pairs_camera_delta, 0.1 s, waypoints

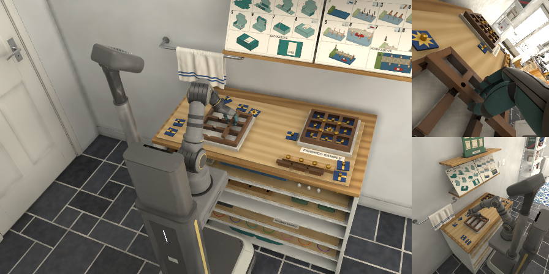R 128 -71 1916, 14 73 67, 90 19 -39, 13, tips 13 24 104, 18 50 105, 3 50 106. Base. Camera 1341, -11 -72 -68

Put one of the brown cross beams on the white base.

position x=+0 y=+0 z=+2 rotation rx=-0.6 ry=+1.2 rz=-1.2 grip=-13 thumb thumb_x=+0 thumb_y=+3 thumb_z=-1 index index_x=+0 index_y=-1 index_z=-1 middle middle_x=+0 middle_y=-1 middle_z=-1 | base forward=+0 left=+1 turn_left=+0.0
